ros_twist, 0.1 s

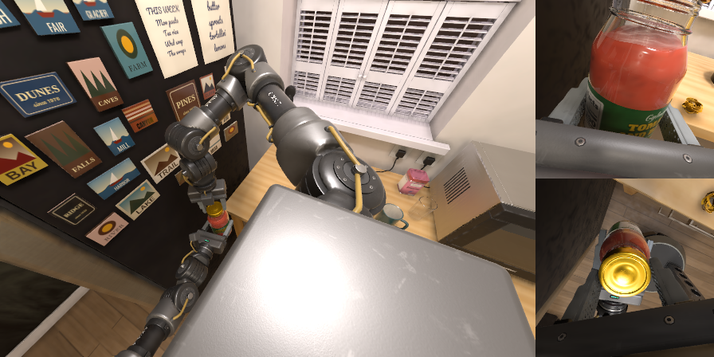R 417 -310 188, 0 0 -100, -80 -60 0, 58. L 419 -319 78, 19 -97 -13, -98 -19 0, 74. Camera 86 -72 730, 30 -61 -73, -90 -44 0

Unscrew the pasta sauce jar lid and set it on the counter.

right_twist: {linear: {x: 0.000, y: 0.000, z: 0.000}, angular: {x: 0.00, y: 0.00, z: 0.00}}
right_gripper: {position: 0.049}
left_twist: {linear: {x: 0.000, y: 0.000, z: 0.000}, angular: {x: 0.00, y: 0.00, z: 0.00}}
left_gripper: {position: 0.064}
